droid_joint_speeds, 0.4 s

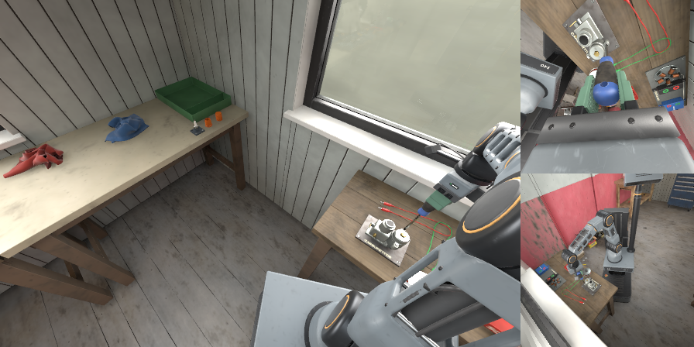R joints 34 9 103 0 69 108, 397 -229 1038, -1 0 -100, 62 -79 -1, 31. Torso joints 451. Base. Head 12 49. Camera 16 183 1476, 64 14 -75, 21 -98 0

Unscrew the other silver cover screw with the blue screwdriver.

[-0.01, -0.03, 0.04, 0.00, -0.05, -2.22, 0.77, 0.000, 0.000, 0.000, 0.000, 0.00, 0.00]
